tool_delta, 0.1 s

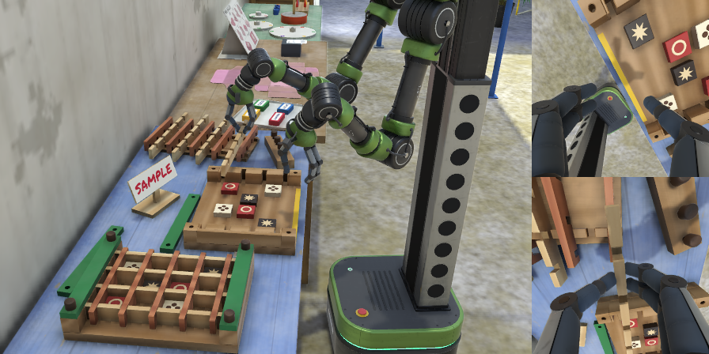R -76 779 1818, 4 100 -6, 98 -5 -17, 6, tips 0 -12 143, 12 11 146, -12 12 147. L 95 744 1428, -3 100 -2, -79 -1 61, 59, tips 0 39 146, 12 -38 147, -12 -38 147. Base. Camera 914, 0 47 88, 100 -1 0

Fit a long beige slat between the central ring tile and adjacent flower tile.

R423516504498500498494t500526485i500476488m500474486 L500500500500500500501t500500500i500499500m500499500 B500500500
